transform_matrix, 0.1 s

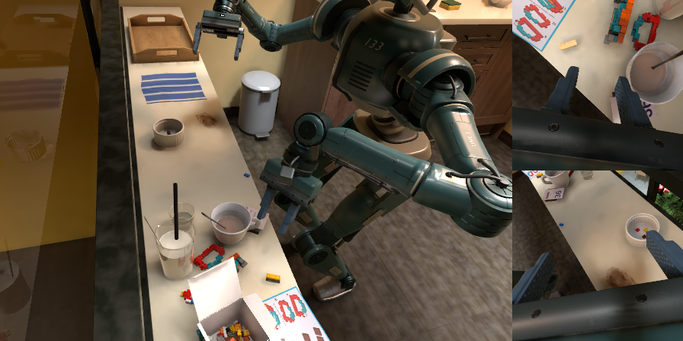R 444 -207 230, 34 75 -56, 91 -41 -1, 110. L 438 334 111, 34 23 -91, 55 -84 -1, 45. Camera 665 751 666, -29 -69 -67, -95 29 10
right matrix: 0.235 0.912 0.336 0.444 0.512 -0.410 0.755 -0.207 0.826 -0.006 -0.563 0.230; gripper: 0.110
left matrix: 0.766 0.547 0.337 0.438 0.496 -0.837 0.230 0.334 0.408 -0.009 -0.913 0.111; gripper: 0.045

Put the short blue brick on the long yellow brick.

right matrix: 0.235 0.912 0.336 0.444 0.512 -0.411 0.755 -0.207 0.826 -0.006 -0.563 0.231
left matrix: 0.837 0.408 0.365 0.433 0.370 -0.913 0.172 0.307 0.404 -0.009 -0.915 0.117
